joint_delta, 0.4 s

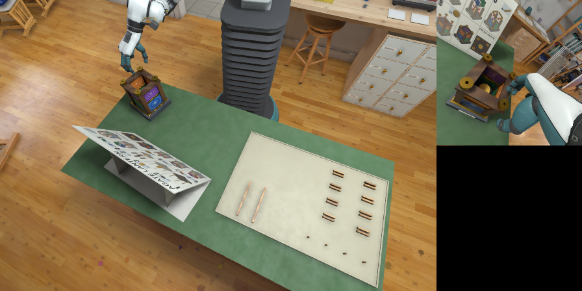R joints 10 51 119 30 -89 45, 457 -439 183, 0 1 -100, 89 -45 0, 62, tips 15 8 124, 24 85 125, 6 85 125, -10 40 66, -21 39 60. Torso joints 352. Base. Camera 1091 93 823, -45 -14 -88, -23 97 -4

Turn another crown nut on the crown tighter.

R619534524575382502501t499499500i500500500m500500500l500500500 B500500500
